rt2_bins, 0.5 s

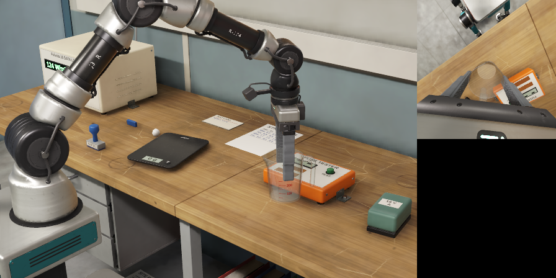R 518 -264 1026, 0 0 -100, 67 75 0, 90. Camera -663 -1209 1747, 64 66 -39, 70 -71 -4

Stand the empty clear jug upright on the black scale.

0 147 220 131 128 129 95 86
